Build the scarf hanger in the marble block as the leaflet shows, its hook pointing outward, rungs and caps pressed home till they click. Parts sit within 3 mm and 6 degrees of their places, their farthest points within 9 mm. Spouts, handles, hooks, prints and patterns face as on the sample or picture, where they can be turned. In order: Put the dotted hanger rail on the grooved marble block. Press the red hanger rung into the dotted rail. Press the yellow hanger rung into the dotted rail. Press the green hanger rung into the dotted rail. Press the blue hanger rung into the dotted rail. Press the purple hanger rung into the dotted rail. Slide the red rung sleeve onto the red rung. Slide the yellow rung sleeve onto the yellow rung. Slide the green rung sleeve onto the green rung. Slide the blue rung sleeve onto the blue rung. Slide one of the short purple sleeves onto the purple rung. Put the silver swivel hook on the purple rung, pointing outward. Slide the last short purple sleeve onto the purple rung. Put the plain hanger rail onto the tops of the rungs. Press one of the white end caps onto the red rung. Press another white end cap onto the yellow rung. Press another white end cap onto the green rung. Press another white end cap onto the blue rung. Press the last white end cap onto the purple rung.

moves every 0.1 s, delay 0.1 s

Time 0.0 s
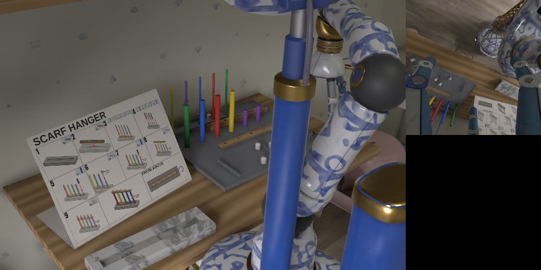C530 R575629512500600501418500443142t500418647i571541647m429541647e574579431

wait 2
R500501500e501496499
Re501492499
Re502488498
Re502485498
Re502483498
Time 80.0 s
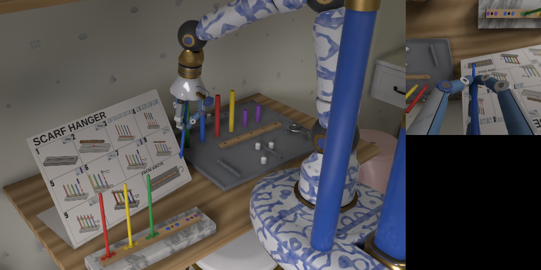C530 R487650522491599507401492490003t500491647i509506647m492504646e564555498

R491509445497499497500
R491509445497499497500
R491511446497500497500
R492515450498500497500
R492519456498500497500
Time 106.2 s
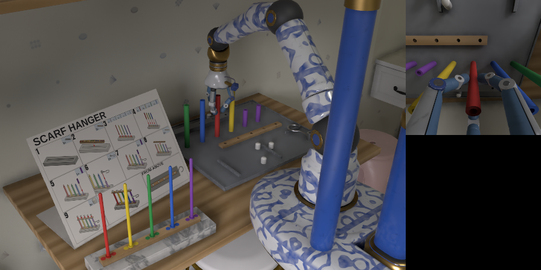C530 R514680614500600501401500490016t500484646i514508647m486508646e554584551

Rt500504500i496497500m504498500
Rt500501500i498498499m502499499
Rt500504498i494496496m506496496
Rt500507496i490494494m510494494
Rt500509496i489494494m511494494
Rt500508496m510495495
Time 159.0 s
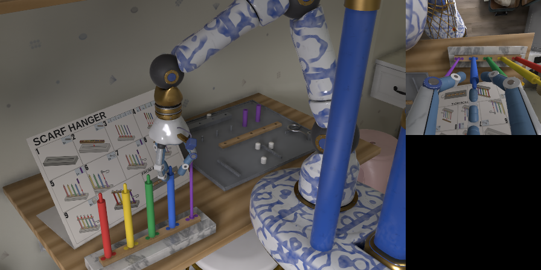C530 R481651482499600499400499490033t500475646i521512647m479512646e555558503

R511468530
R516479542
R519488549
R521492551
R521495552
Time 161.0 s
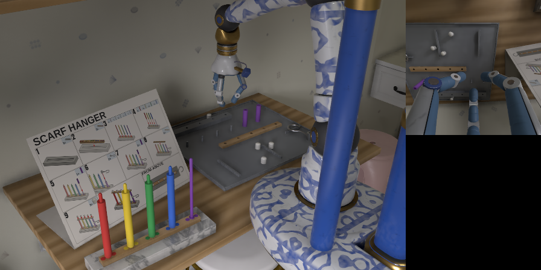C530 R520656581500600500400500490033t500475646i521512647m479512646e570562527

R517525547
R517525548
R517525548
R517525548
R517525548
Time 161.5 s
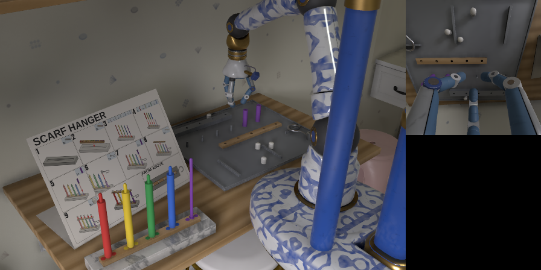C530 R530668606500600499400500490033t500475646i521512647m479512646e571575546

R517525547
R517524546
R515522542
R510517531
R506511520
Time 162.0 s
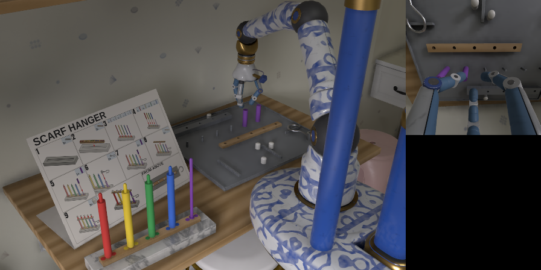C530 R540681629500600499400500490033t500475646i521512647m479512646e572591561

R502505510
hold
hold
R499499500501500500500
hold
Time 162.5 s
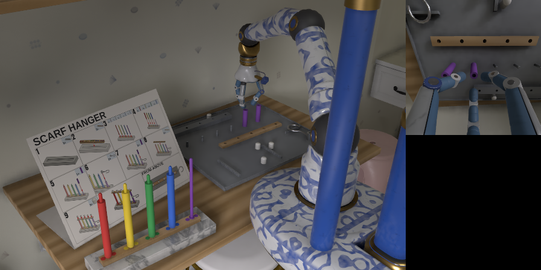C530 R541683633500600500400500490033t500475646i521512647m479512646e571594562

hold
R500503500
R499506499
R499511499
R499516500t500503500i498498500m502499500
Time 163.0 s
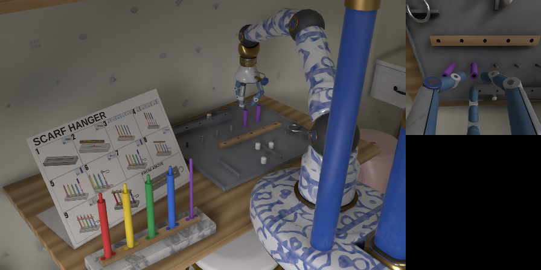C530 R541684633500600501400500490033t500475646i521512647m479512646e571594563

R500518500t500503499i497498499m503498499
R500515500t500506498i492495497m507496497
R500509500t500501500i499500500m500499500
R500505500t500503500i496498499m503498499
R500502500t500499502i503502502m498501502
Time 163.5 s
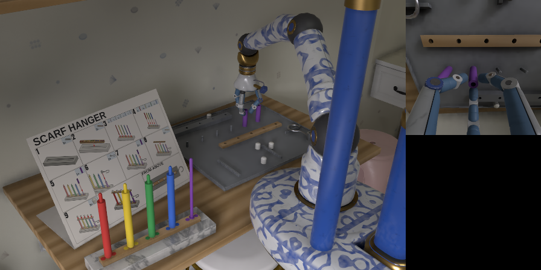C530 R541691633500600501400500490023t500479646i516509645m483510645e571597564

Rt500501500i498499500m501499500
R500500500t500501500i500500501m500500501
Rt500505500i497498501m503498501
Ri497498501
Rt500504500i496498500m504498500
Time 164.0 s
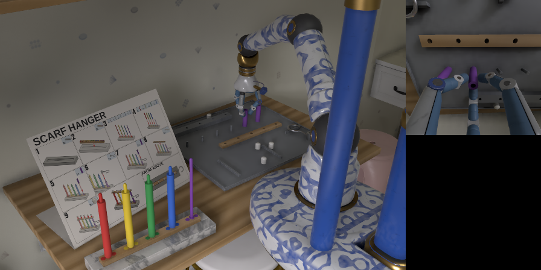C530 R541692633500600501400500490019t500483646i515509647m484509647e571597564

Rt500505500i495497500m505498500
Rt500501500i499499500m505498500
Rm504498500
Rt500503498i494496497m503498498
Rt500507496i489494494m507496495
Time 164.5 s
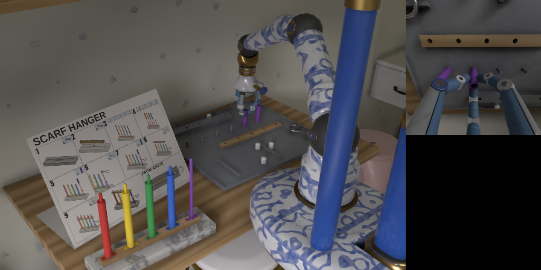C530 R541692633500600501400500490014t500484647i514508648m488507647e571597564

hold
Rt500507497i491495495
hold
hold
R500495500
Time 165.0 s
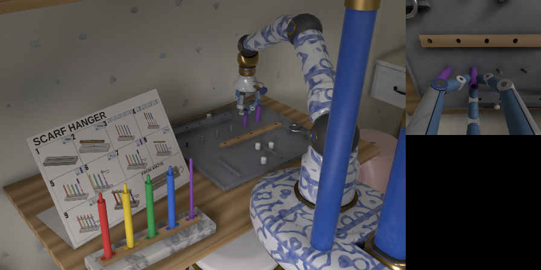C530 R541692633500600501400500490013t500485646i512508647m488507646e571597564

R500489499
R499480497501499500500
R498473493500498500500
R495468483500495500500
R491467473500493501500
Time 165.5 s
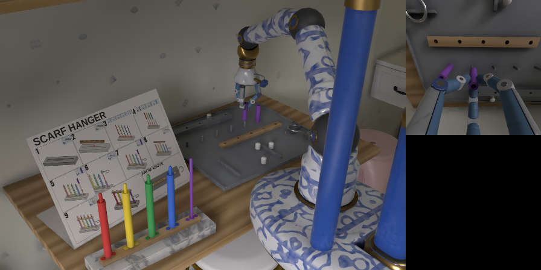C530 R539681630500600502401500487013t500485646i512508647m488507646e572590560

R488469462500490501500
R486473455500488501500t500507497i491493495m508495496
R485476452500487501500t500508496i490492494m509495495
R484478450499486502500t500509496i489492493m510494494e507472468
R484479450499486502500e507475467
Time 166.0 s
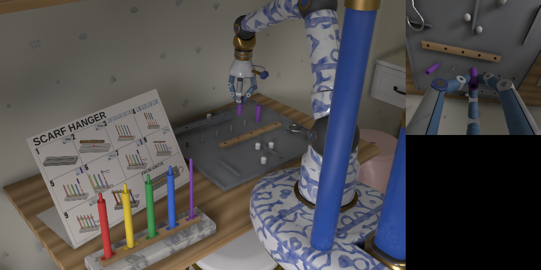C530 R532667607497600503406498466012t500486646i512507647m488507646e574572543

R485479450500486501500m509494495e504476466
R484479450500486501500m509495495e501477464
R484480450499487501500
R484481449499487500500
R483481449500486500500
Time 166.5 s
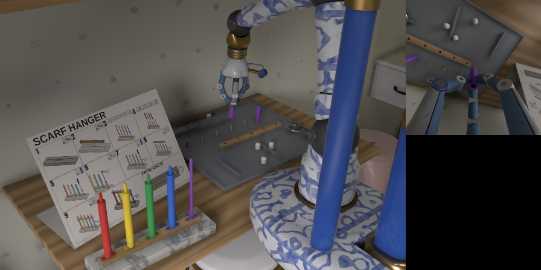C530 R523657581495600503417498444012t500485646i512507647m488506646e574560523

R483481449500486500500
R484482449499486500500
R483482449499487500500
R483482449500487500500
R483483449500486500500
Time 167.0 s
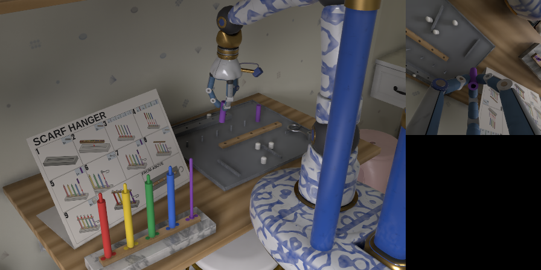C530 R514647554495600503433499426012t500485646i512507647m488506646e572554501

R483483449499486499500
R482483449499487499500
R482484449499487499500
R482484448499486499500
R483484448499486499500i490491494
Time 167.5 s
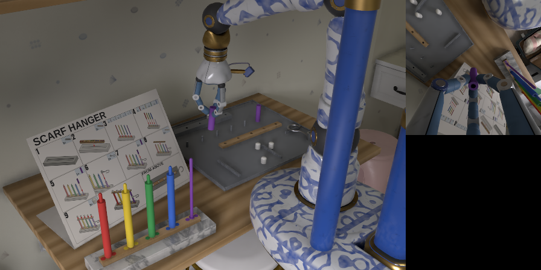C530 R505639527497600503453501412012t500485646i512507647m488506646e573554483

R482484448499487499500e503503480
R482485448499487499500e502502486
R482488448499486498500e501501495
R483491449499486498500
R485498456499489499500
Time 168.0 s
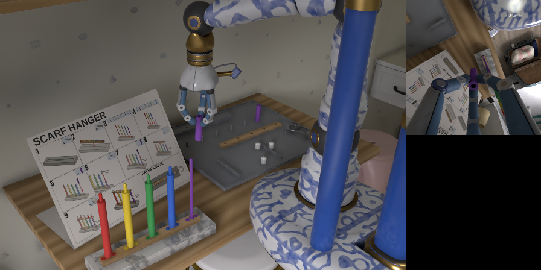C530 R496633500500600503476502403012t500485646i513507647m489506646e573555477

R488504466499492499500
R492507480498495500500
R496506491498497500500
R499504497t500508497i490493495m506496497
R499502499t500507497i492494496m505497498
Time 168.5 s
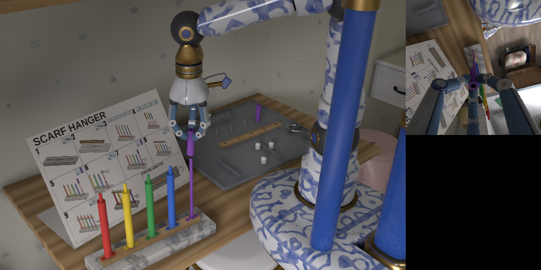C530 R493636490500600501484501401012t500485646i513507647m488506646e571554484

hold
hold
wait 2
R500501500
R500503500501500499500
R500504500501500498500
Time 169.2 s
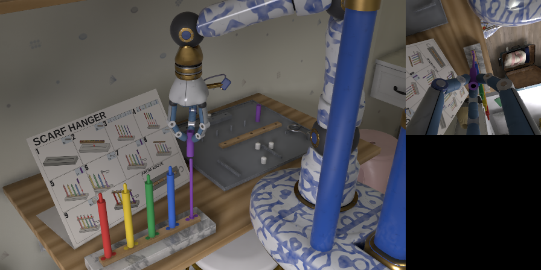C530 R492636490500600501484501401013t500485647i513507647m488507646e571554486

R500505500
R499505499500500499500
R500504498
R500503500
hold
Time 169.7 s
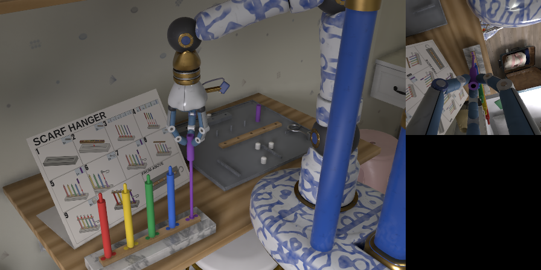C530 R492639490503600502484502401013t500485647i513507647m488507646e569554494

R500501500
hold
hold
hold
R500503500
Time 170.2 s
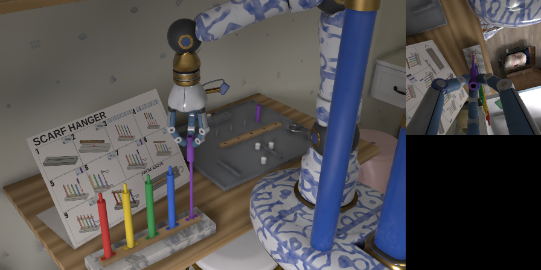C530 R492639490503600502484502401013t500485647i513507647m488507646e569554495

R500508500
R500515501497500501500
R501521501492500502500
R501525502487500502500
R500527503484500503500t501508496i490493494m506495496e496504528
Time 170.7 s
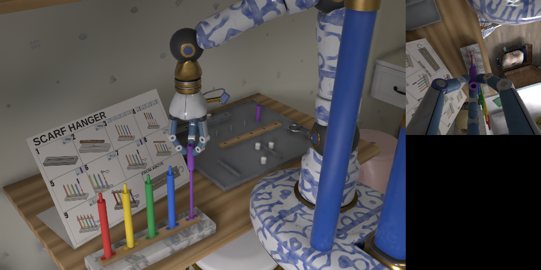C530 R492648490501600492484492402013t500486646i513507647m488507646e567555502

R500528504482500504500i489493494m508494496e496507535
R501529503482501504500t501509496i488492493m509494495
R501529503482501504500i488491493
R500529503482500504500t501505498i491493495m506496497
R500530502483500504500
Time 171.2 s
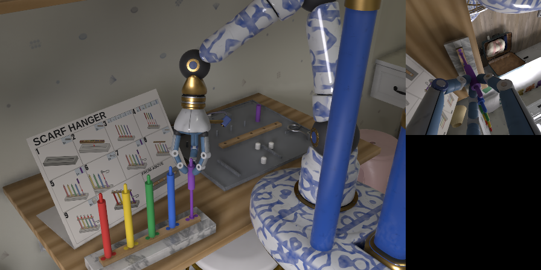C530 R492663491494592460485460410012t500487645i513508648m488507646e564562525

R501532502486500503500
R501534501490501502500i488492493
R500535500495501501500t501505499i487491492m508496496
R500530499498500501500t501505498i486490491m509495495
R500522499t501505498m510495494
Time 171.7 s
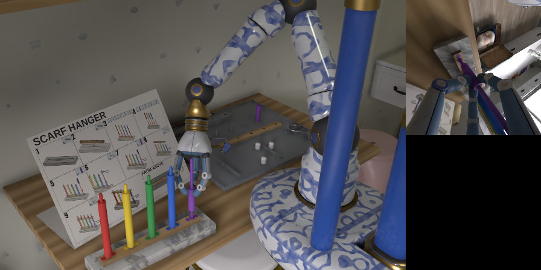C530 R492680491491584446487446417012t500488645i514508648m488507646e558576544

R500512499t501505498i485490491
R500506499t501504499i489493494m507497496
Rt500501500i496497498m502499499
Rt500499500i501500500m499500500
Rt500498500i501500500m499500500
Rt500497500i501501499m498501500
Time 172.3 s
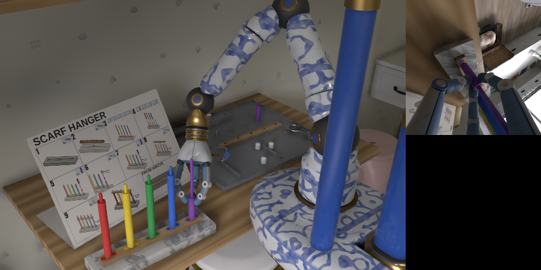C530 R492684491490584446487446417015t500487644i516510649m487507647e556578545

Rt500497501i502501500m498501500
Rt500494501i505503499m495503500
Rt500492502i503502499
Rt500492502i501501499
Rt500497501i499499499
hold
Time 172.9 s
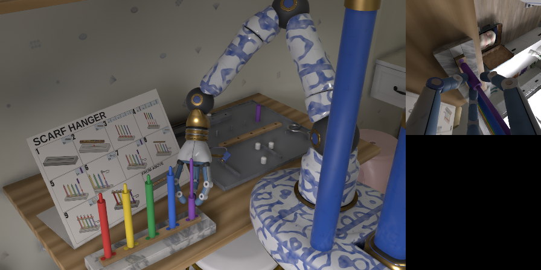C530 R492684491491584446487446417028t500477647i519511647m482510647e556578545

Rt500502500
Rt500501500
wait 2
R500498500t500497500i502502500m497502500
R500494500
R500487502t500497500
R501479505
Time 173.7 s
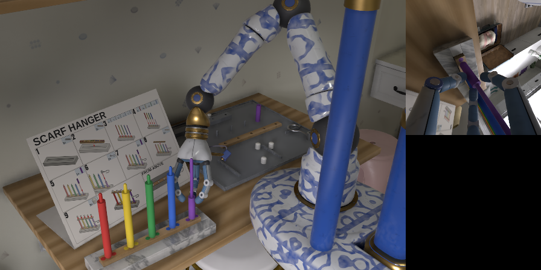C530 R492681491490584447487446417032t500476647i520512647m479512647e557576544

R503473512
R505472521500500499500t500499500i501500500
R511476531501501498500
R517483537502503498500
R526492540503504497500
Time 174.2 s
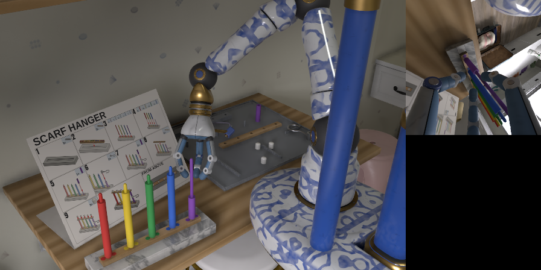C530 R497669504491585449484448416034t500475647i521512647m479512647e570570540

R532500542504506495500
R534506542505507495500
R535508541505507495500
R537509540506507494500
R537510540506507494500
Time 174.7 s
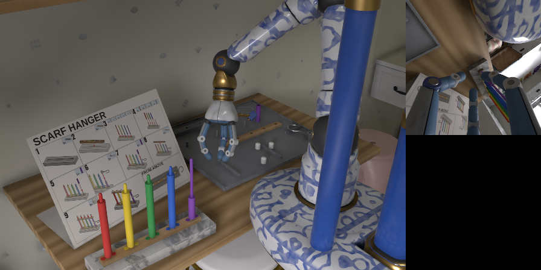C530 R515671526492590457469457415034t500475647i521512647m479512647e583566535

R537511540506507495500
R538511540506508495500
R538510540506508495500
R538510539507508495500
R538511540507508495500
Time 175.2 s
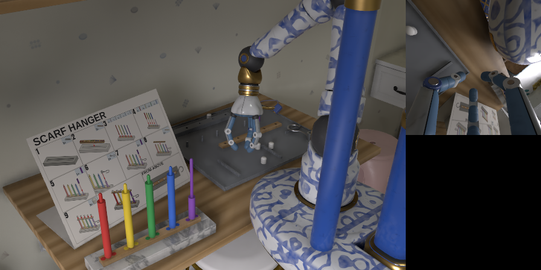C530 R535676547494594467454468417034t500475647i521512647m479512647e590565532

R538511539507508496500
R538511539506508496500
R539511539506508496500
R539511539507508496500
R538511539507508496500
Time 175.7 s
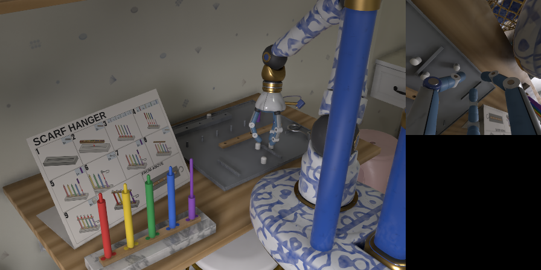C530 R556682567496597478440480422034t500475647i521512647m479512647e596567534

R538511539507508497500
R538511539507508497500
R539511539507509497500
R538511539507509497500
R538512539507508497500
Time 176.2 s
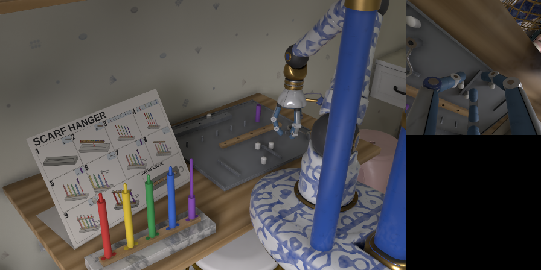C530 R576687587498599489428491431034t500475647i521512647m479512647e603572538

R538512539507508498500
R537511538507508498500
R534510535506508498500
R525508526505506498500
R516505517504503499500
